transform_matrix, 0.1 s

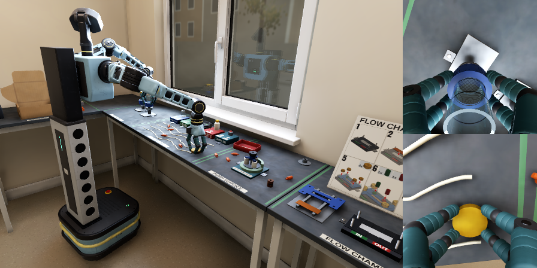R 203 -669 15, 0 0 -100, -32 -95 0, 27, tips 19 -21 130, 19 22 130, -19 23 131, -19 -22 131. L 478 16 94, 0 0 -100, -33 94 0, 41, tips 19 28 131, 19 -29 131, -19 -29 130, -19 29 131. Base. Camera -649 -1373 505, 74 58 -35, 63 -78 3
right matrix: 0.948 -0.318 0.002 0.203 -0.318 -0.948 -0.001 -0.669 0.002 0.001 -1.000 0.015; gripper: 0.027; thumb: 0.019 -0.021 0.130; index: 0.019 0.022 0.130; middle: -0.019 0.023 0.131; ring: -0.019 -0.022 0.131
left matrix: -0.944 -0.330 -0.003 0.478 -0.330 0.944 0.003 0.016 0.001 0.004 -1.000 0.094; gripper: 0.041; thumb: 0.019 0.028 0.131; index: 0.019 -0.029 0.131; middle: -0.019 -0.029 0.130; ring: -0.019 0.029 0.131
base: 0.000 0.000 0.000

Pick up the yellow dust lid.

right matrix: 0.948 -0.318 0.002 0.203 -0.318 -0.948 -0.002 -0.669 0.002 0.001 -1.000 0.015; gripper: 0.012; thumb: 0.018 -0.002 0.122; index: 0.020 -0.011 0.114; middle: -0.018 -0.011 0.114; ring: -0.019 0.011 0.114
left matrix: -0.960 -0.279 0.002 0.479 -0.279 0.960 0.000 0.016 -0.002 -0.001 -1.000 0.082; gripper: 0.026; thumb: 0.019 0.005 0.124; index: 0.021 0.006 0.117; middle: -0.017 0.007 0.115; ring: -0.017 -0.006 0.117
